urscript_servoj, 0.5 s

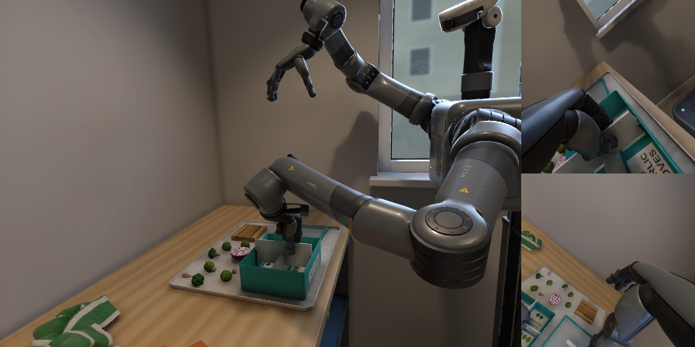R joints 115 42 -58 79 -99 102 -120, 504 51 477, 0 0 -100, 100 0 0, 96, tips 17 -13 122, 29 106 123, 6 107 125, -18 107 121. L joints 22 63 -20 114 104 -78 -56, 477 196 85, -1 -10 -99, 6 99 -10, 0, tips 17 -38 123, 24 -52 124, 6 -51 124, -14 -42 56. Torso joints 671. Base. Camera 271 928 427, 35 -92 -19, -94 -35 -6
servoj([2.0050, 0.7386, -1.0158, 1.3783, -1.7212, 1.7837, -2.0913]) # right
rq_move(0) # right
set_thumb([0.017, -0.013, 0.122]) # right
set_index([0.029, 0.106, 0.123]) # right
set_middle([0.006, 0.107, 0.125]) # right
set_ring([-0.018, 0.107, 0.121]) # right
servoj([0.3902, 1.0918, -0.3479, 1.9878, 1.8173, -1.3594, -0.9713]) # left
rq_move(255) # left
set_thumb([0.017, -0.038, 0.123]) # left
set_index([0.024, -0.052, 0.124]) # left
set_middle([0.006, -0.051, 0.124]) # left
set_ring([-0.014, -0.042, 0.056]) # left
set_torso([0.671])
set_base([0.000, 0.000, 0.0000])

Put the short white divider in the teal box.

servoj([0.3639, 1.0651, -0.3829, 1.9641, 1.7723, -1.3272, -1.0163]) # left
set_thumb([0.020, -0.057, 0.115]) # left
set_index([0.023, -0.040, 0.119]) # left
set_middle([0.006, -0.043, 0.120]) # left
set_ring([-0.013, -0.042, 0.056]) # left
set_base([0.000, 0.000, -0.0004])
